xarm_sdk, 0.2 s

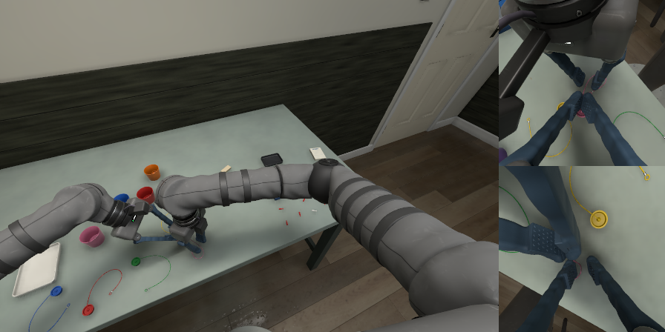R 402 92 17, 0 0 -100, 87 -50 0, 18. L 422 146 59, -4 -65 -76, -90 36 -25, 0. Camera 99 -14 648, 68 -12 -72, -17 -98 0
right.set_servo_cartesian([402.2, 92.1, 16.5, -179.8, -0.1, 60.1])
right.set_gripper_position(123)
left.set_servo_cartesian([422.1, 146.0, 58.6, -161.6, -36.5, -122.7])
left.set_gripper_position(0)

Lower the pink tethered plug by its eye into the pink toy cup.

right.set_servo_cartesian([402.6, 92.0, 15.9, -179.8, -0.2, 60.1])
right.set_gripper_position(0)
left.set_servo_cartesian([422.1, 146.2, 58.6, -161.6, -36.5, -122.7])
